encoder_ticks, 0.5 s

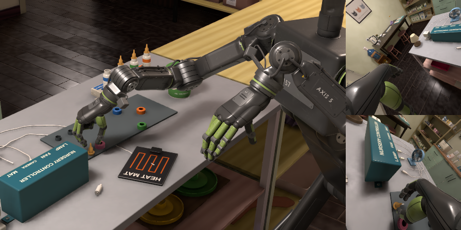R joints 48 31 -35 82 26 -79 38, 625 -275 916, 0 0 -100, 97 -23 0, 24, tips 15 28 124, 23 67 125, 6 67 125, -10 40 65, -22 39 59. L joints 92 58 -57 110 74 -98 46, 483 269 1185, 0 0 -100, -100 0 0, 96, tips 15 12 123, 21 -106 124, 4 -106 125, -13 -107 122, -28 -104 102. Torso joints 448. Base. Camera 1068 1164 1840, -39 -78 -48, -90 43 4
2590,2406,1648,2979,2343,1153,2478,24,15,28,124,23,67,125,6,67,125,-10,40,65,-22,39,59,3091,2704,1402,3298,2887,931,2569,96,15,12,123,21,-106,124,4,-106,125,-13,-107,122,-28,-104,102,448,0,0,2048

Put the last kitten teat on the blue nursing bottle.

2563,2399,1642,2955,2326,1199,2482,19,15,27,125,23,66,125,6,67,125,-10,40,67,-21,39,59,3091,2704,1402,3298,2887,931,2569,96,15,12,123,21,-106,124,4,-106,125,-13,-107,122,-28,-104,102,448,0,0,2048
